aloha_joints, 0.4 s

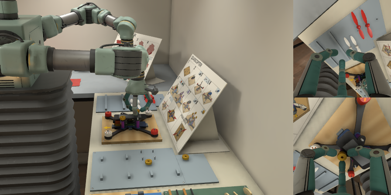R joints 89 8 -100 91 -120 95 39, 470 33 56, 0 0 -100, -96 -27 0, 30, tips 0 -23 132, 20 11 132, -20 12 132. L joints 105 57 -108 113 -115 98 22, 448 304 130, 0 0 -100, 100 -5 0, 25, tips 0 21 147, 18 -10 147, -18 -10 146. Torso joints 362. Base. Camera 364 -1097 572, 12 92 -37, 99 -12 2
[1.829, 0.998, -1.890, 1.975, -2.011, 1.708, 0.380, 0.18, 0.000, 0.021, 0.147, 0.018, -0.010, 0.147, -0.018, -0.010, 0.146, 1.547, 0.137, -1.748, 1.595, -2.103, 1.661, 0.684, 0.21, 0.000, -0.023, 0.132, 0.020, 0.011, 0.132, -0.020, 0.012, 0.132, 0.362, 0.000, 0.000, 0.000]

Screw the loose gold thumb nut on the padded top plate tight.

[1.826, 0.998, -1.890, 1.975, -2.013, 1.705, 0.382, 0.18, 0.000, 0.021, 0.147, 0.018, -0.010, 0.146, -0.018, -0.010, 0.146, 1.628, 0.116, -1.865, 1.594, -1.968, 1.527, -0.368, 0.21, 0.000, -0.022, 0.132, 0.019, 0.012, 0.133, -0.019, 0.011, 0.132, 0.363, 0.000, 0.000, 0.000]
